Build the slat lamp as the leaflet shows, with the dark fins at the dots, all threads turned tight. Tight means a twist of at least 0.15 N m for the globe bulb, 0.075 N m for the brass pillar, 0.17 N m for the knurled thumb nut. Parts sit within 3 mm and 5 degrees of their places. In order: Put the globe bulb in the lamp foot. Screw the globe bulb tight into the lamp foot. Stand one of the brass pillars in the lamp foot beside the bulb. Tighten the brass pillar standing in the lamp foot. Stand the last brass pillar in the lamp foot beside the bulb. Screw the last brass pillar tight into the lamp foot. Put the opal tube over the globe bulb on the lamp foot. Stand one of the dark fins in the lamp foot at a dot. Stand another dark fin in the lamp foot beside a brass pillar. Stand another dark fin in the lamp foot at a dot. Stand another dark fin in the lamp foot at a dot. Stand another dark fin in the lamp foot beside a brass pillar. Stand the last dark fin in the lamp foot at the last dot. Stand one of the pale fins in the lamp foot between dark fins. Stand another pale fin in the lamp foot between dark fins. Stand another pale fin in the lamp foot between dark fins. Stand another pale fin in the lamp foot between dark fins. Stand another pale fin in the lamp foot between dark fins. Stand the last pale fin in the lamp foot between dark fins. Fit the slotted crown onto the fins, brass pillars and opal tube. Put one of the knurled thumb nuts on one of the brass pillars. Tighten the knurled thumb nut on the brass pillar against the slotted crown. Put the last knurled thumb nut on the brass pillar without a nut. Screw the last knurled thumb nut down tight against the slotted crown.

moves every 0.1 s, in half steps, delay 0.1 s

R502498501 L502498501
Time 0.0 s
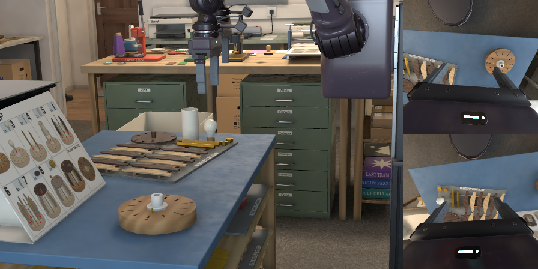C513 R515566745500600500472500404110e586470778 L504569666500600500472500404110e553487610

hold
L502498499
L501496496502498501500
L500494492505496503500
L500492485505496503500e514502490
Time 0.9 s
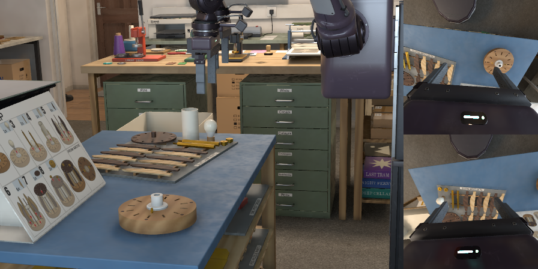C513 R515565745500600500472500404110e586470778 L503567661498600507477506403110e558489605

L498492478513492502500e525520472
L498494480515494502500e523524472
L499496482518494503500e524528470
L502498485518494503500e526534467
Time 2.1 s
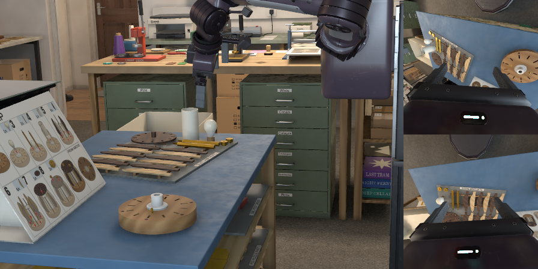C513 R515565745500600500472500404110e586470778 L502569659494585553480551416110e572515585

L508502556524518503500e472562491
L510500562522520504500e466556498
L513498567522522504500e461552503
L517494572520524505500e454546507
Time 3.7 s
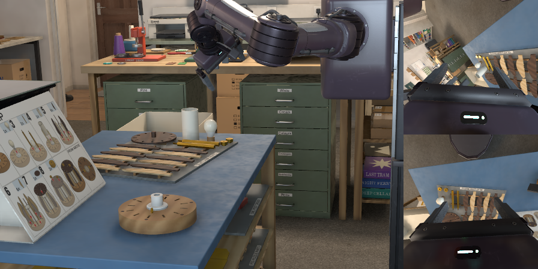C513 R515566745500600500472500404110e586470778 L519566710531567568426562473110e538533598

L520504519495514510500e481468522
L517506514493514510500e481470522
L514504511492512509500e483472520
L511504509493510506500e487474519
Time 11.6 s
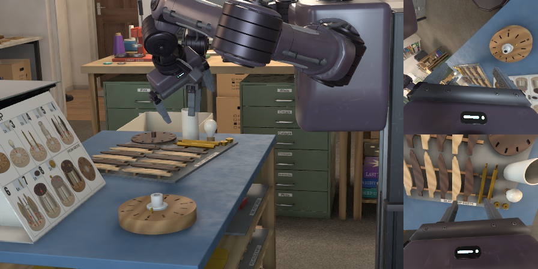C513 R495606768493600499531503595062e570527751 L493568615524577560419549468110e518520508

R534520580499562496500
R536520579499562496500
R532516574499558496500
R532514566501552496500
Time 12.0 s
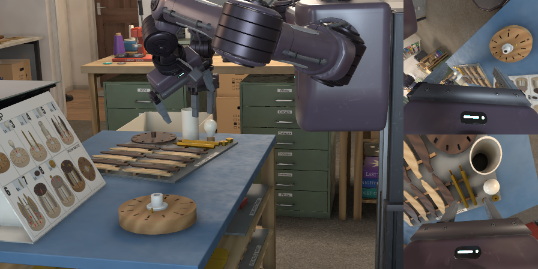C513 R502612787497600500572503570062e567529751 L493568615524577560419549468110e518520508

R528512554501544496500
R519506536501530498500
R511502517501514498500
R507498504500506500500
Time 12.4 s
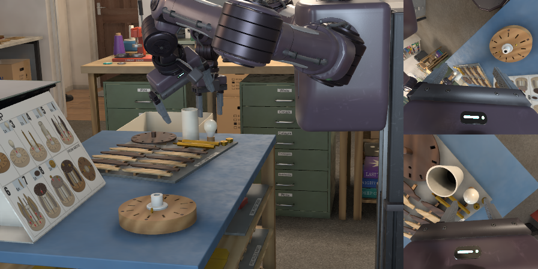C513 R507615800499600500591501542062e561530750 L493568615524577560419549468110e518520508

hold
hold
R501498498
hold
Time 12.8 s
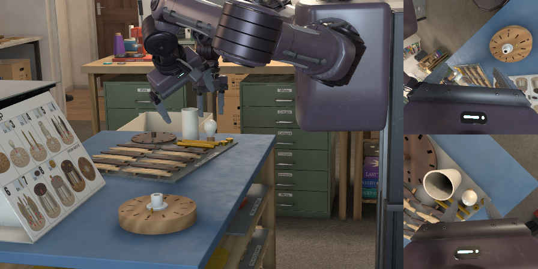C513 R508615800500600499592501539062e560530750 L493568615524577560419549468110e518520508

hold
R503504495
R502512493
R500526494
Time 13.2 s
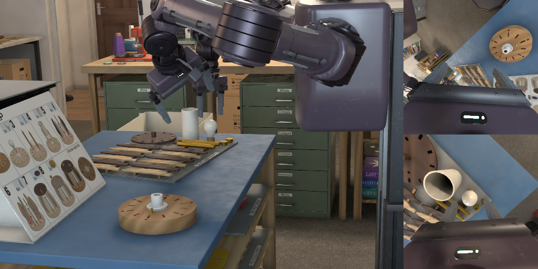C513 R508616800500600500592501540062e560530750 L493568615524577560419550468110e518520508

R498538492502500499500
R500540494
R501536496
R501526498
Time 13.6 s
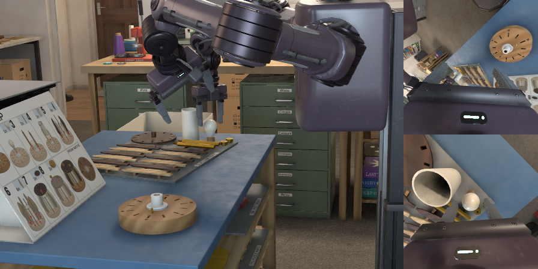C513 R507623800500600500592500540062e559533750 L493568615524577560419549468110e518520508

R501512498
R503502497
hold
hold
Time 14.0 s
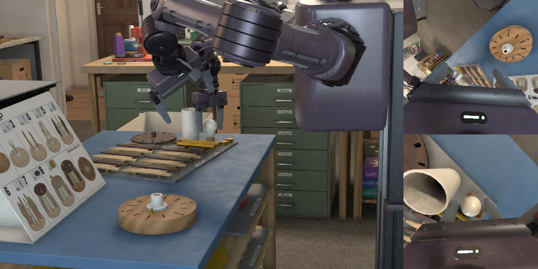C513 R507628800500600500592500540062e558534750 L493568615524577560419550468110e518520508

R501498498500500500476
hold
hold
R503496497
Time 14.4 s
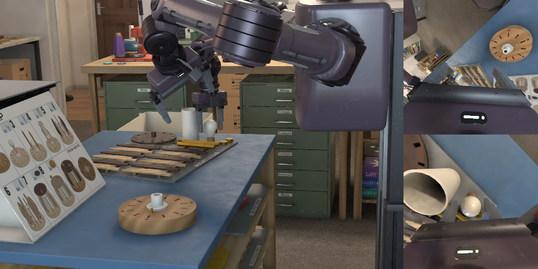C513 R507628800500600500592500540062e558534750 L493568615524577560419549468110e518520508

hold
hold
hold
hold
R501498498500500500494
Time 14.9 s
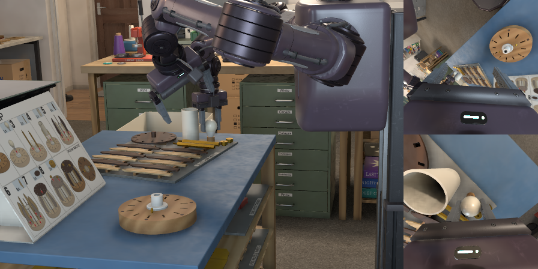C513 R507628800500600500592500540043e558534750 L493568615524577560419549468110e518520508

hold
hold
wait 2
R503496495
R505494494
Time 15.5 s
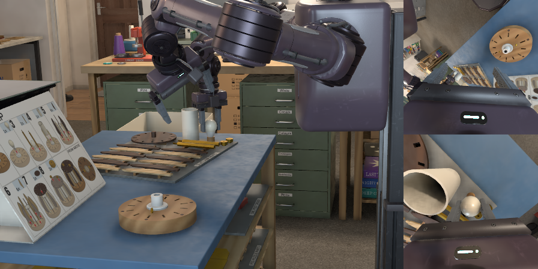C513 R507628800500600500592500540043e558534750 L493568615524577560419550468110e518520508

hold
hold
hold
R503494495 L499496490
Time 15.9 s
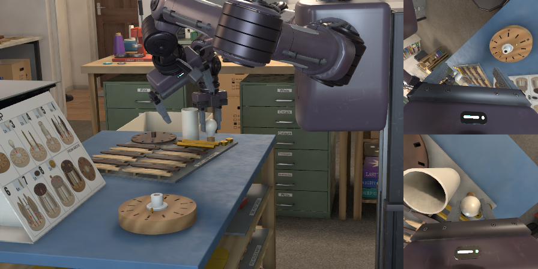C513 R507627799500600500592500540043e559534750 L493568615524577560419550468110e518520508

R503488495 L492492481499498498500
R503478495 L484486465497496497500
R503470495 L475480451495494497500
R503464495500498500500 L471476444496492495500
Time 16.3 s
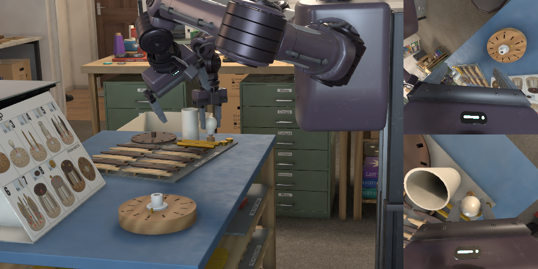C513 R507625799500600500592500540043e559533750 L490566610524577559421550466110e519520507

R501462489500496500500 L471478444496494495500
R496466474500488500500 L474482455494496495500
R491474457499476498500 L482486466495496497500
R487482433499462498500 L492492479498498499500
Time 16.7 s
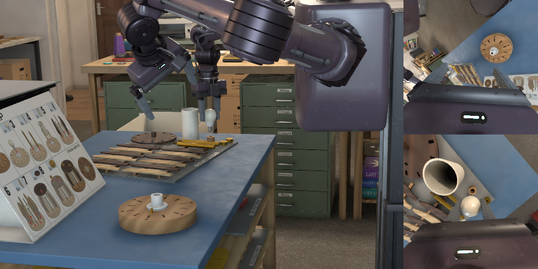C513 R506617795500600500589500546043e562531751 L483562599524578558424552461110e522519505

R483488413498452499500 L497496488
R482490403498448499500 L500498494
R481490401498446499500
R479490402498444501500
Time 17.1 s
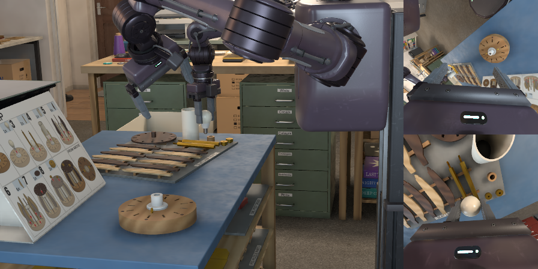C513 R502615777502600500566499575043e568531752 L482561597524578557425552460110e522518505

R479492402498444501500
R481492401498446499500
R481492401498446499500
R481490399498446499500
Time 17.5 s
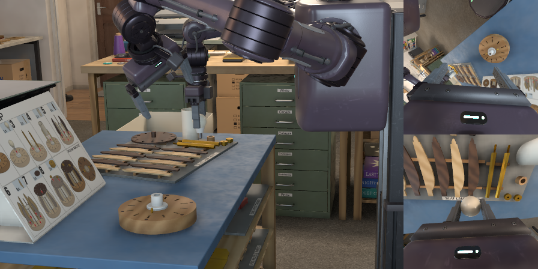C513 R497614755502600500528500596043e568531752 L482561597524578557425552460110e522518505

R481492399498446501500
R481492401498446501500e464480492
R483492401498446501500e457474488 L503498497500498500500
R481492401498446501500
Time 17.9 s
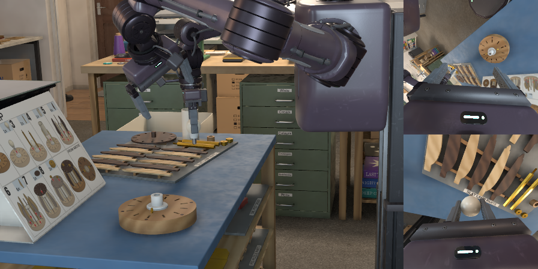C513 R493612733503600500486500599043e562528750 L482561597524578557425552460110e522518506

R483492401498448501500
R481492399498448501500 L502500499
R481494401500446500500
R483494401500446500500e431474464
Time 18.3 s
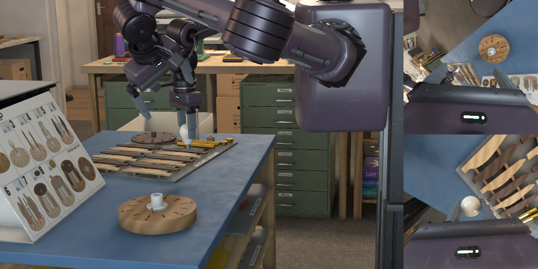C513 R489611711502600501447501585043e551524746 L482561597523578557425552459110e522518505

R483494401498446501500e433460455
R481492401498446501500e433462449
R484494403498446501500e434474446
R482494403499448502500
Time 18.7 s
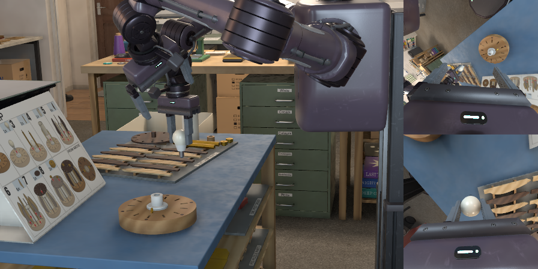C513 R484610689502600501417501556043e536516737 L482561597523578557425552459110e522518505

R482494403499446502500
R484496403500446500500
R482496403500446500500
R482496403498446501500
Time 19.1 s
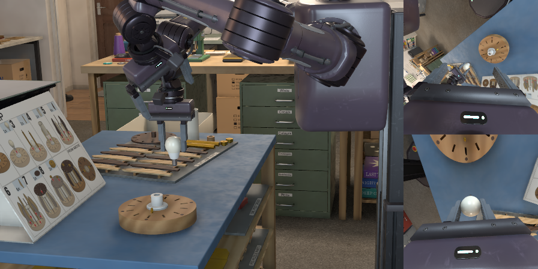C513 R480609667501600502401501517043e523513723 L482561597523578557425552459110e522518505

R482496403498446501500
R482496405498446501500e460488414
R482496405498444501500
R481498408498446501500
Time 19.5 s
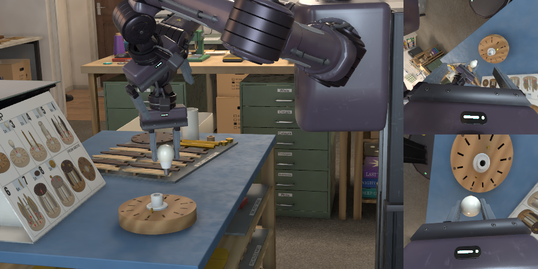C513 R476609645501600501403501474043e512511705 L482561597523578557425552459110e522518505

R485500413498450501500
R487504429498458501500
R491510448498468501500
R496512474498482501500
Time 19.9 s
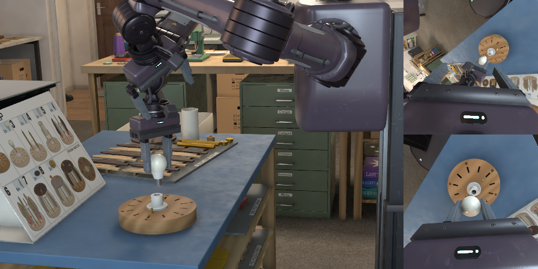C513 R472609627501600501418501442043e508510688 L482561596523578558425552459110e522518505

R500508492498492501500
R502504499
hold
hold
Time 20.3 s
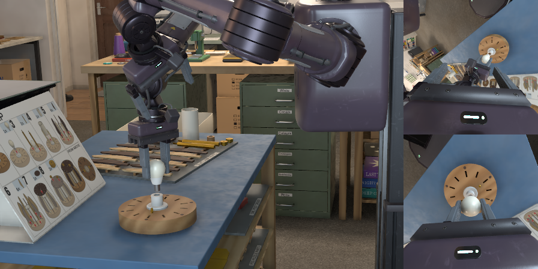C513 R471611624501600500422500437043e507511684 L482561597523578557425552459110e522518505

hold
hold
hold
R502498508
hold
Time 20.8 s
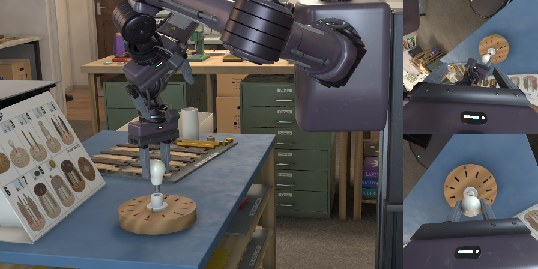C513 R471611624501600500422500437043e507511684 L482561597523578558425552459110e522518505

hold
hold
R502500501
hold
hold
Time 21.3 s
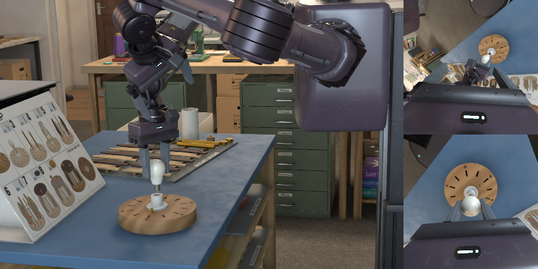C513 R471611625501600500422501437043e507511684 L482561597523578558425552459110e522518505

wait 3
R501500504
R500502508501500502500
R500504508
R501506504
R502508501
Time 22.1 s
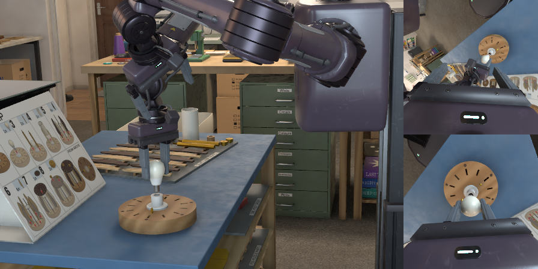C513 R471612626500600500422500437043e507511685 L482561597523578558425552459110e522518505

R502508501
R502508501
R502508501
R502508501
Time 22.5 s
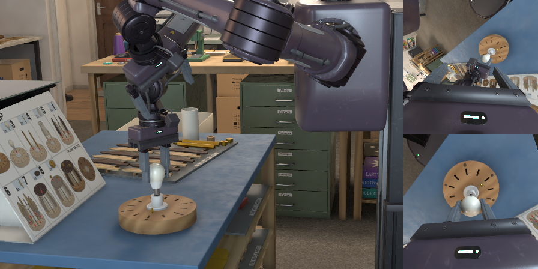C513 R471614626500600500422500437043e506513684 L482561597523578558425552459110e522518505

R502508501
R502508501
R503508503
R503504503
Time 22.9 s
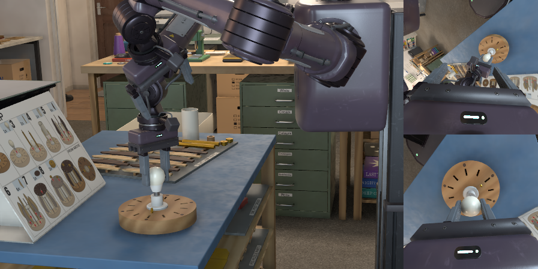C513 R471617626500600500422500437044e506514684 L482561597523578558425552459110e522518505

R502498501
hold
hold
hold
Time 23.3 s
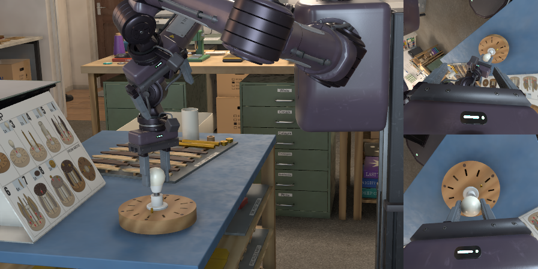C513 R471617626500600500422500437043e506514684 L482561597523578558425552459110e522518505

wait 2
R503498503498550501500
R503500503498598501500
R503500503498612501500
R503500503498614501500
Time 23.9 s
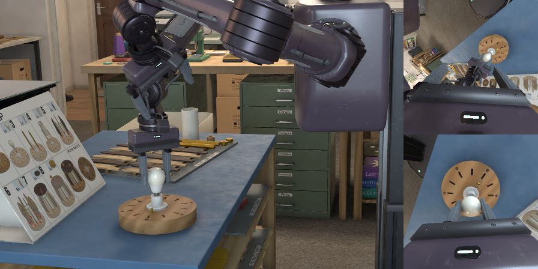C513 R471617626500600500405500470043e505517686 L482561597523578558425552459110e522518505

R503500503500614500500e495524506
R503500503500612500500e498510499
R503500503500612500500e499502498
R505500503500614500500e499502498
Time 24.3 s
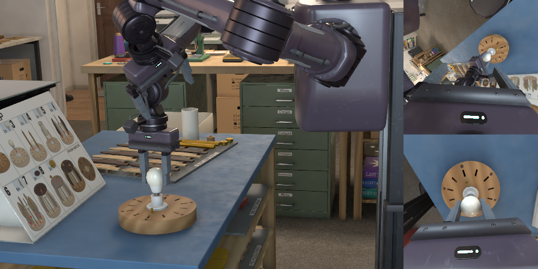C513 R471617626500600500415500553043e504522688 L482561597523578558425552459110e522518505

R505500503500614500500e499502498
R505500503499614498500e499502496
R505500503500614500500e499502496
R505500503500612500500e499502498
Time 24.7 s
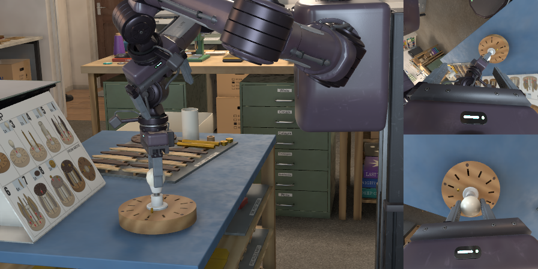C513 R471617626500600500487500599043e504522688 L482561597523578558425552459110e522518505

R504500501499612498500e499504496
R504500501498614499500e499502498
R504500501498614501500e499504496
R502500501500612500500e498502494
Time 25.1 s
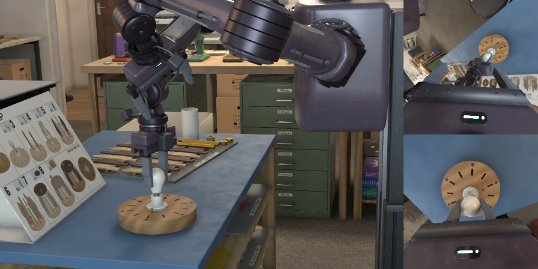C513 R471617626500600500567500574043e504522688 L482561597523578558425552459110e522518505

R502500501500612500500e499502496
R502500501500614500500e499504496
R502500501500614500500e499504496
R502500501498614501500e499502496
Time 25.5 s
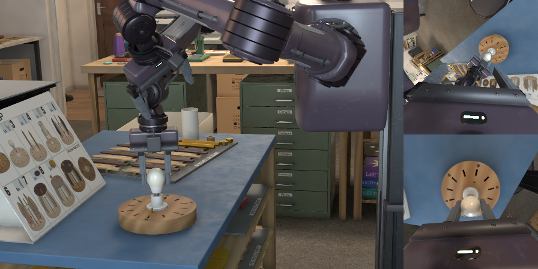C513 R471617626500600500600500496043e504522687 L482561597523578558425552459110e522518505

R502500501498614501500e499502496
R501500502500612500500e499504496
R501500502500612500500e499504496
R501500502498606501510
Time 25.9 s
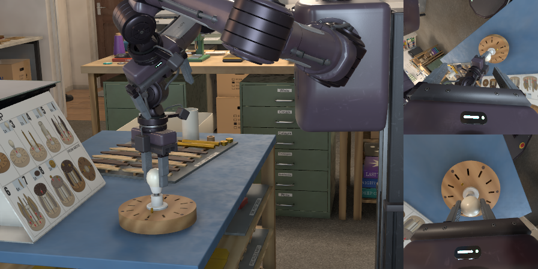C513 R471617626500600500562500421043e504522687 L482561597523578558425552459110e522518505

R501500502498566501500
hold
hold
R501500502500500500500
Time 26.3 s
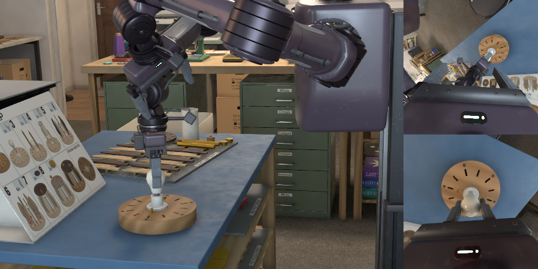C513 R471617626500600500515500401043e504525688 L482561597523578558425552459110e522518505

hold
hold
hold
R505498503500452500500e502482493
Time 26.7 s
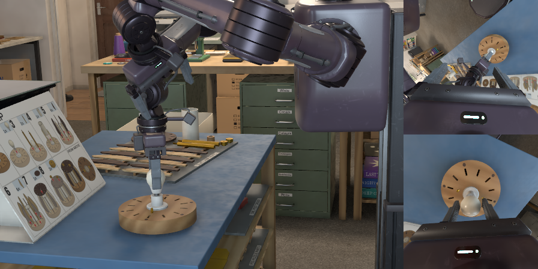C513 R471617626500600500515500401053e504525688 L482561597523578558425552459110e522518505

R505498503500402500500
R504496501500388500500e505470488
R504498501500388500500
R502498501500386500500e507468481
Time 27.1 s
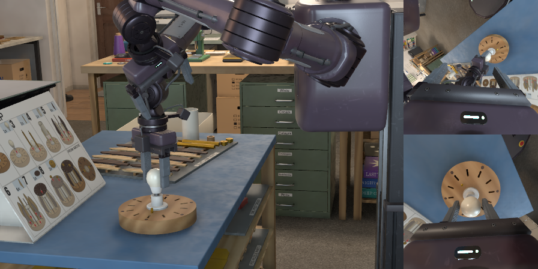C513 R471617626500600500575500433053e504520687 L482561597523578558425552459110e522518505

R502498501500386500500
R502496501500386500500e509468481
R504498501498388501500
R502498501498388501500e510468478
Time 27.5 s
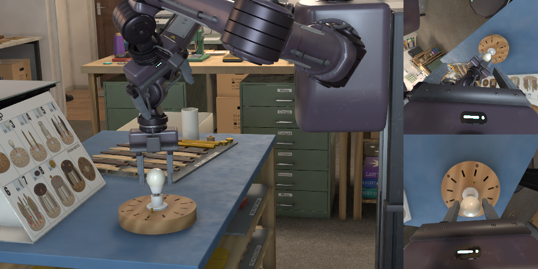C513 R471617626500600500599500515053e506512683 L482561597523578558425552459110e522518505

R503498503501386502500
R502498501501386502500
R502500501500388500500
R503498503500388500500e503492489
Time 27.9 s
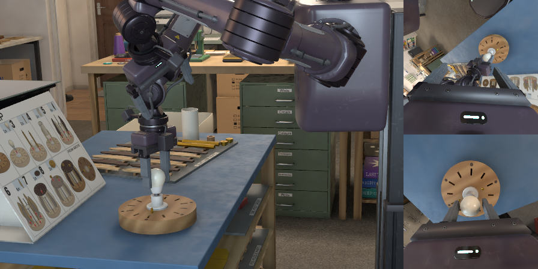C513 R471617626500600500552500585053e509505678 L482561597523578558425552459110e522518505

R502498501500388500500e498504501
R502500501498386501500e498504499
R502500501498386501500e499502498
R502498501501388502500e498506499
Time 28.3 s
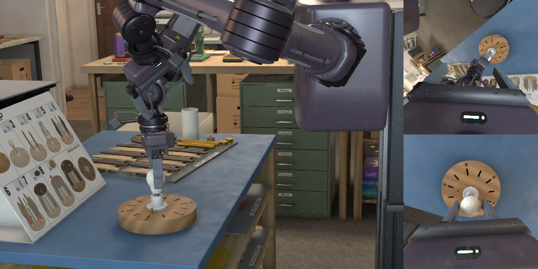C513 R471617626500600499468501595053e509504677 L482561597523578558425552459110e522518505

R502498501501388502500e498506499
R502498501500386500500e501500496
R503498503500386500500e501500496
R503498503500386500500e498504499
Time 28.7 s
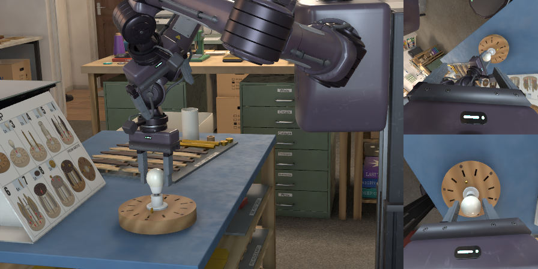C513 R471617626500600500407500537053e510504677 L482561597523578558425552459110e522518505

R501498502500388500500e497504497
R502500501500388500500e499502496
R502500501500394500484e500500494
R502498501500434500500
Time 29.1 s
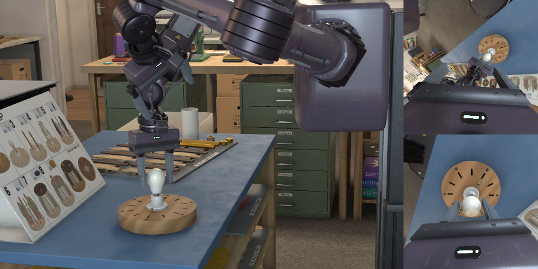C513 R471617626500600500412500453053e510503677 L482561597523578558425552459110e522518505

hold
hold
R503500503498500501500
hold
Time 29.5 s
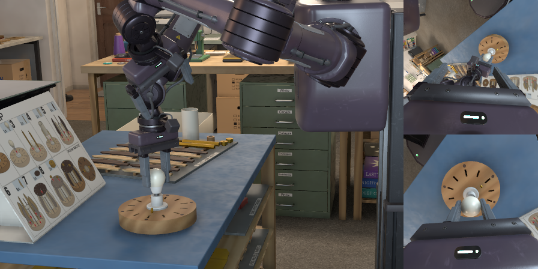C513 R471617626500600500422500437043e510503676 L482561597523578558425552459110e522518505

hold
R503500503501500502493
R503500503501500502504
hold
R503500503500500500500
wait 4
R503500503500548500500
R503500503500598500500
